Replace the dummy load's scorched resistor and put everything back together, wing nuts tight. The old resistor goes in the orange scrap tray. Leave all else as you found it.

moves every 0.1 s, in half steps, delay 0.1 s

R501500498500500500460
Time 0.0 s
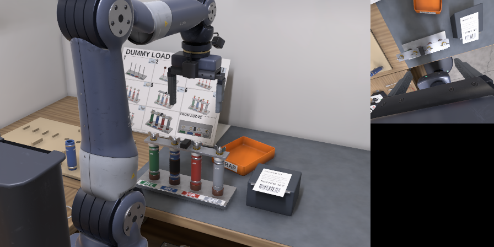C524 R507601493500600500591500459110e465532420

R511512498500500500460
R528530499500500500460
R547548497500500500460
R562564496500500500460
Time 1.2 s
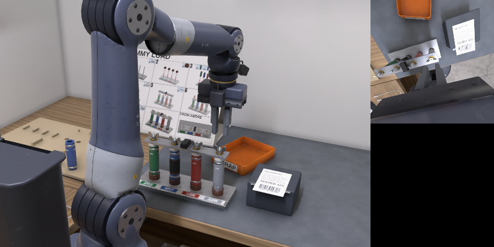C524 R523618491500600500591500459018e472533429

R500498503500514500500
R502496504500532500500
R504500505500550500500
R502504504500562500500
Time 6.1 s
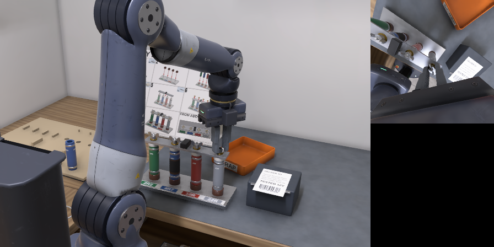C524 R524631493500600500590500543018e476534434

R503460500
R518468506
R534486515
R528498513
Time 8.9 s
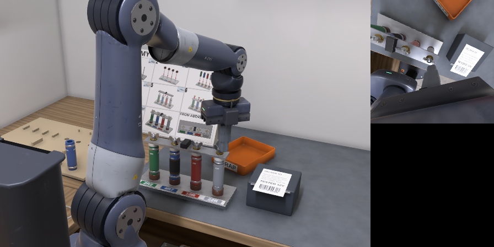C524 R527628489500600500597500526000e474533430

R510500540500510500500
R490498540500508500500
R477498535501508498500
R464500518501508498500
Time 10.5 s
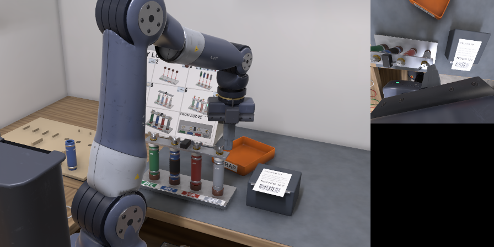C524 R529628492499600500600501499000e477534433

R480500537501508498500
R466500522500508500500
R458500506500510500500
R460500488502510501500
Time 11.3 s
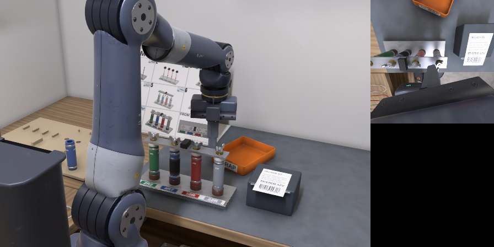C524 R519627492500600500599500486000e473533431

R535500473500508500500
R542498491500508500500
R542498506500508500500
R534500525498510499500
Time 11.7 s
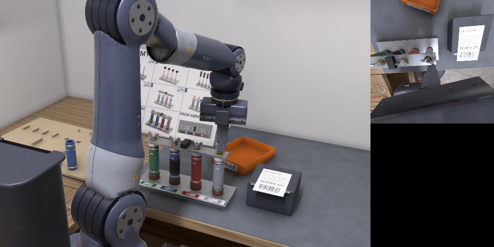C524 R525627488499600500598501479000e474533430

R520500537498510499500
R500498540501508498500
R484498538501508498500
R468500526500510500500
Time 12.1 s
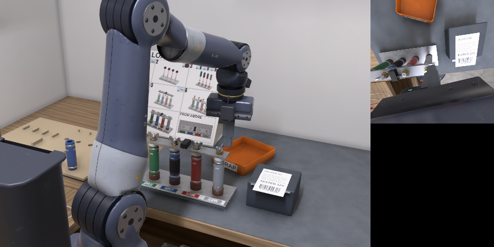C524 R528627495500600500596500473000e478534435

R461500513500510500500
R460500493502508501500
R466498475502508501500
R478498462500510500500
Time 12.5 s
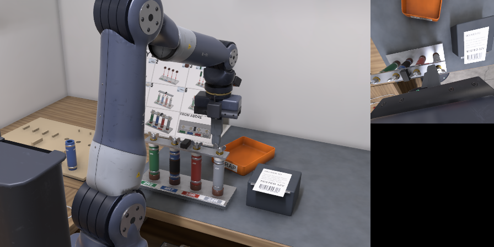C524 R521627497500600500594500466000e476534435

R492500457500510500500
R512500460500508500500
R530500470499508502500
R541498485
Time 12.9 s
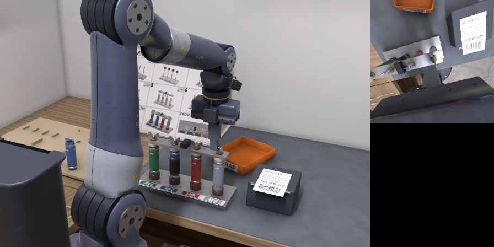C524 R520627489500600500592500460000e472533429

R544498500
R536500519
R525498531501500498518
R505488524
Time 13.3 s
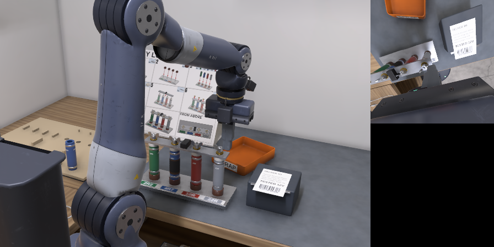C524 R528627491499600500591501459000e476534432

R490478507
R477482501
R470492500
R478498499
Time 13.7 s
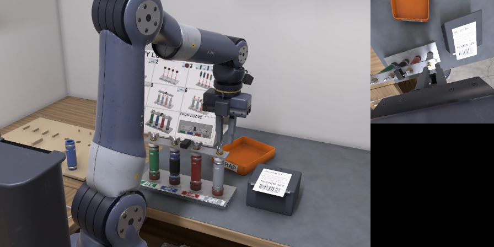C524 R526624493500600500591500459018e476534432

hold
hold
hold
R500512500
R500526500
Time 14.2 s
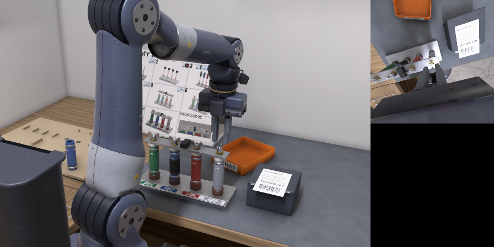C524 R524624493500600500591500459018e474533431

R500528500
R500522500
R500512500
hold
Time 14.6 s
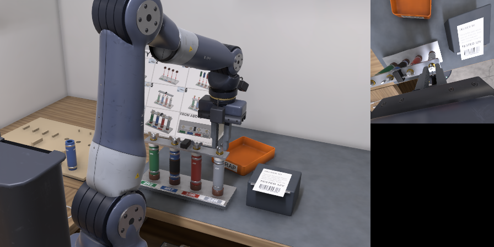C524 R524629493500600500591500459018e476534433

hold
R501500498500500500482
hold
hold
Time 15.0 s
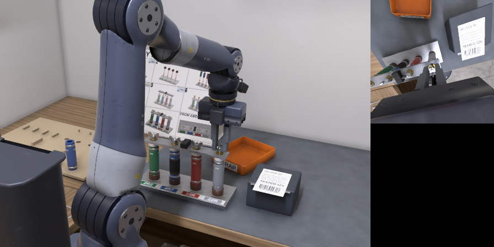C524 R524630493500600500591500459014e476534433

hold
R501496498
R501494498
R501492498
hold
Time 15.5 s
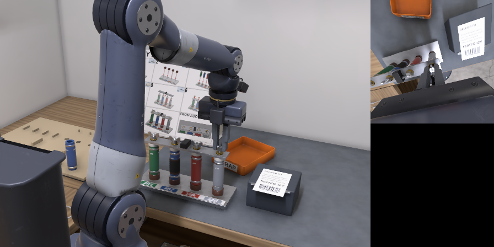C524 R524629493500600500591500459013e476534433

hold
hold
R501484498
R500466503500502500500
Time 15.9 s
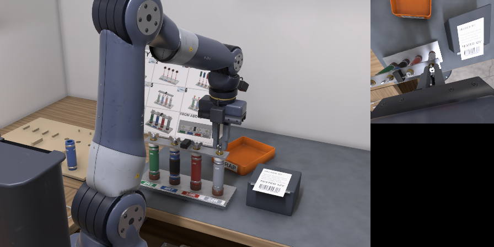C524 R524629493500600500591500459013e476534433

R497458518500512500500
R494464538500526500500
R493486557500544500500
R492512568500560500500
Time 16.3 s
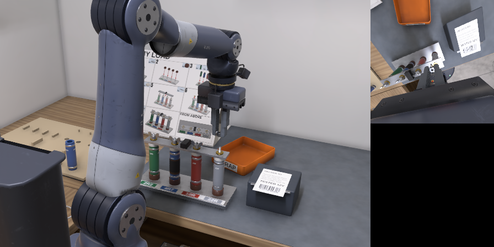C524 R523621499500600500584500446013e475534433

R491536570500570500500
R492552568502576501500
R492564558502578501500
R493572550502578501500
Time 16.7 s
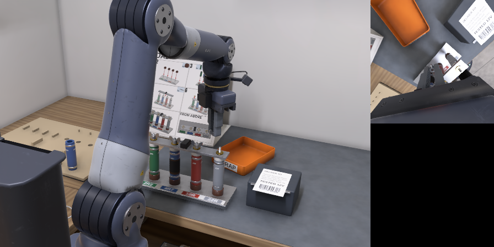C524 R521630514500600499545500411013e480537445

R496578539501578498500
R497584530501576498500
R497588520503576500500
R498586513502572501500
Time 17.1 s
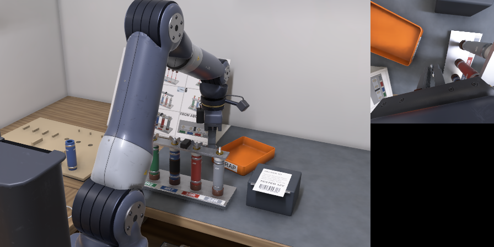C524 R520648522500600499489499401013e485543457

R500578507500548500500
R500566503500524500500
R500544500
R500526497
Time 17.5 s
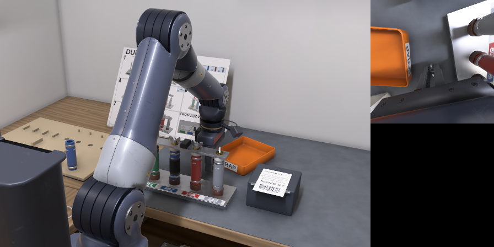C524 R520664524499600499459499409013e490549466

R500512497501500498500
hold
hold
R500500497500500500511
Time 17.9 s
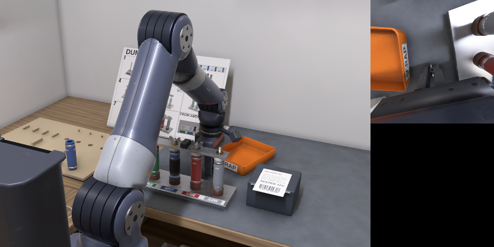C524 R520666523500600500459500409013e490550467

hold
hold
hold
R500496500500500500494
R500478500
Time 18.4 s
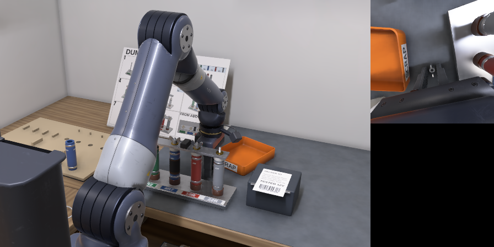C524 R520666523500600500459500409024e490550467

R500456497
R498432496
R499414494
R497404490
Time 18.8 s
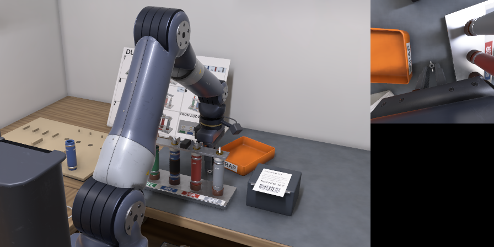C524 R520658523500600500459500409018e488547463

R495404486
R491404478
R487410471
R481418459
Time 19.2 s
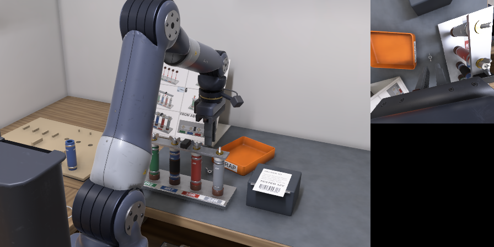C524 R519637521500600500459500409018e483540453

R476430445
R472458430
R469486425
R473504435
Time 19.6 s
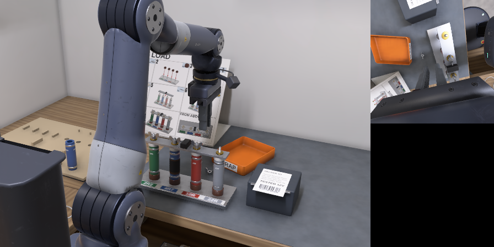C524 R514623510500600500459500409018e475535439

R482512457
R491510478
hold
hold
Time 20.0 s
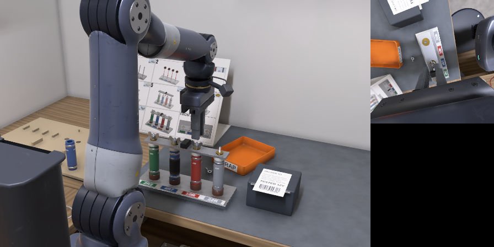C524 R509624500500600500459500409018e471533431

hold
R500514500
R500530500
R501532498
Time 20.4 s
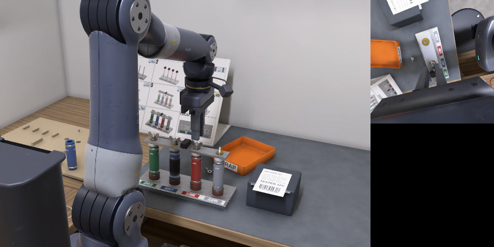C524 R509625500500600500459500409018e471533431

R501526498
R500514497
hold
hold
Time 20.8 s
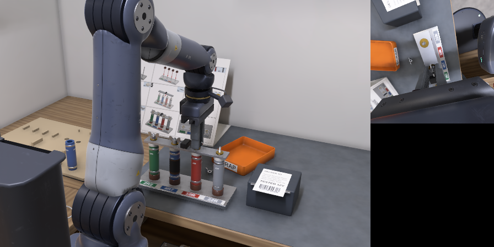C524 R509631499500600500459500409018e472533433

R500500500500500500482
hold
hold
hold
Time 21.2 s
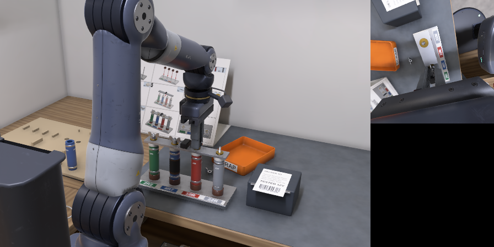C524 R509631499500600500459500409013e472533433

R500500500502492501500
R502500501502456501500
R502500501500414500500
R502500501500394500500
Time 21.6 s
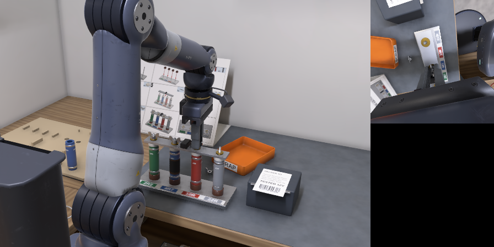C524 R509631499499600500472500404013e472533433

R500498500500392500500
R500498500501390498500
R500498500501390498500
R500498500500392500500
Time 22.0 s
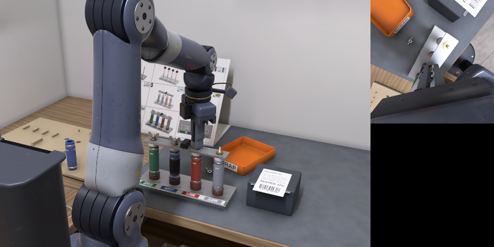C524 R509631499500600500549500413012e472533433

R501498498500392500500
R501498498500390500500
R501498498500390500500
R501498498500392500500
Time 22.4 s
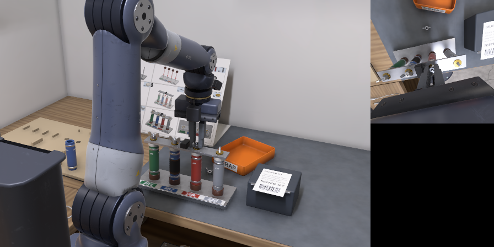C524 R509631500500600500597500477012e472533433

R501498498500400500500
R503498500500438500500
R503498500500476500510
R503498500500496500506
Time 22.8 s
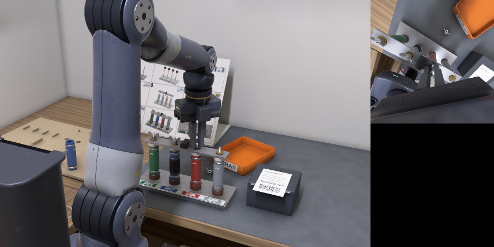C524 R509631500499600500591501542012e472533433

hold
hold
R498498499
R500478497
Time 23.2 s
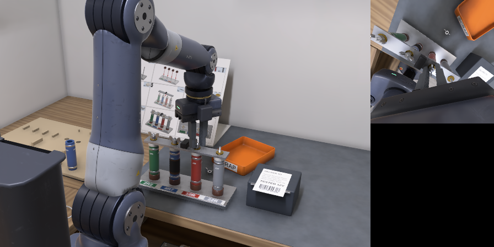C524 R509631500500600500590501543018e473533433

R503460500
R520468507
R535486516
R528496513
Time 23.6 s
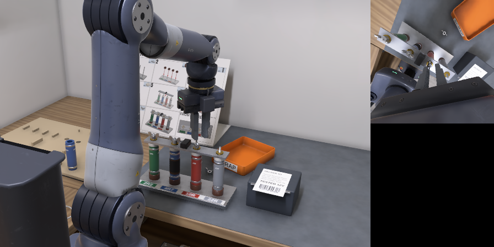C524 R512625501500600500590500543018e472533432

hold
hold
R500500497501500498482
hold
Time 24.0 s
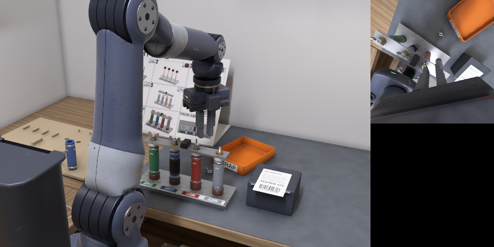C524 R514624502500600500590501543017e474534434

R500500500500500500500
hold
hold
hold
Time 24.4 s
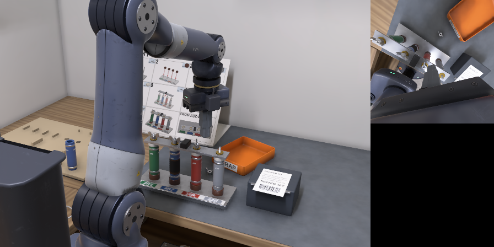C524 R514625502500600500590500543000e474534434

R501512498
R497522500
R484518511500504500500
R471506519500508500500
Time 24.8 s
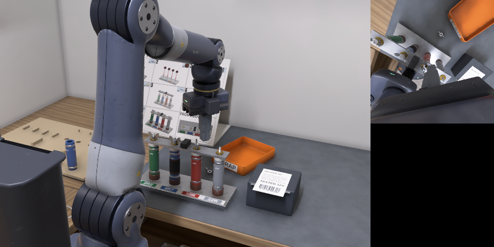C524 R514627502500600500590500543000e474534435

R464500511500508500500
R461500496500508500500
R464500478502510501500
R476498465502510501500
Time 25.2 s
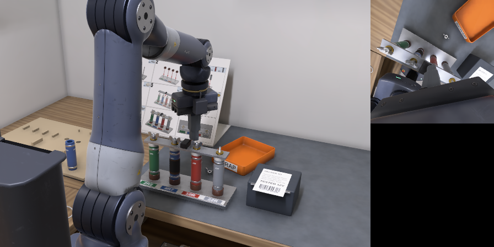C524 R506628504500600500593500537000e472534435

R494498458499508502500
R511500458499508502500
R528500466499510502500
R540498480500510500500
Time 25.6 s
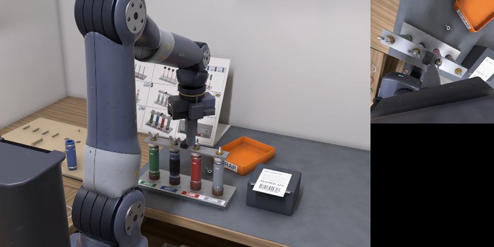C524 R506628496499600500595500531000e469533428

R542498501498508499500
R540500517498508499500
R526500532500510500500
R512498541501510498500
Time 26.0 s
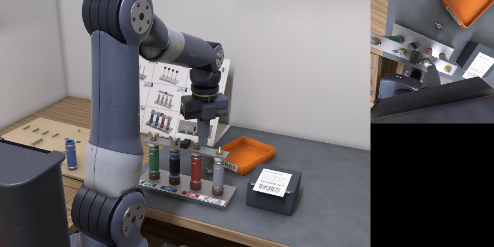C524 R513628497499600500597501524000e472533431

R493498540501508498500
R475500534500508500500
R463500517500508500500
R457500501500508500500
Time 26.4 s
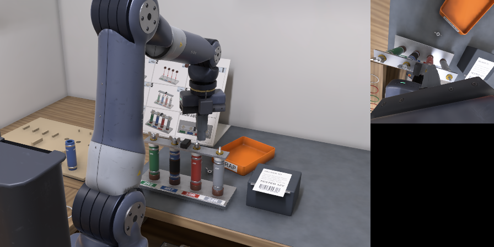C524 R511628504500600499598500518000e474534436

R463498483502510501500
R472498467502510501500
R488500459500508500500
R504500458500508500500
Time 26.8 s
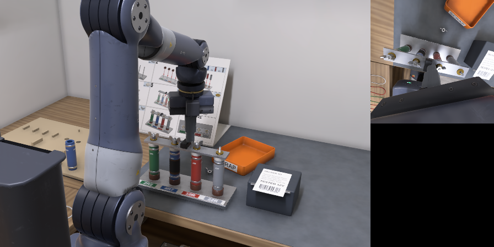C524 R504628501500600500599500511000e471533432

R525500463500510500500
R538498476500510500500
R541500495499508502500
R540500512500508500500
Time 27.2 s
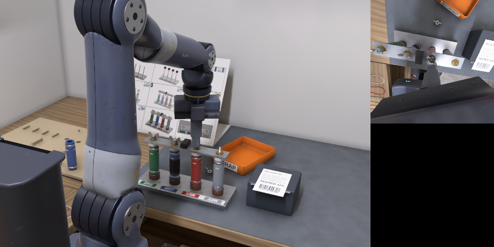C524 R509628494500600500600500504000e470532428

R530500530498510499500
R516498539500510497500
R498498540501508498500
R481500536500508500500
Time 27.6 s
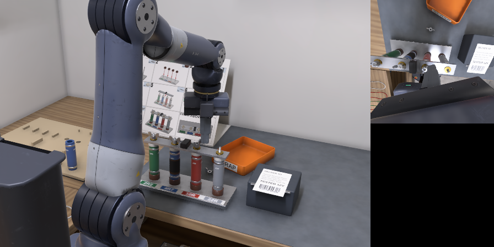C524 R514628501500600500600500498000e474534434

R466500522500510500500
R458500506502510501500
R460498488502508501500
R469498472500508500500
